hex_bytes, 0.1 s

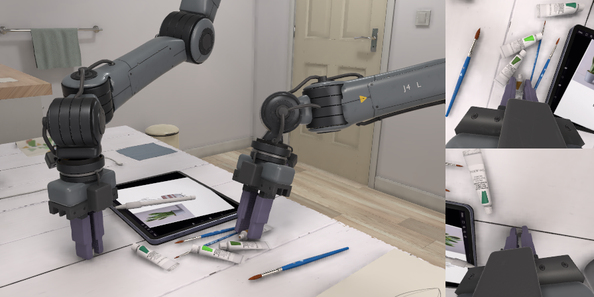R -216 349 604, 0 100 0, -52 0 -85, 12. L 46 346 663, -26 94 -23, -68 0 73, 19. Base. Camera 363, 0 29 96, 100 0 0

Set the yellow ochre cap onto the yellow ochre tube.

8017FA7CF800800800E818118007CF8027FB80ED66800800800
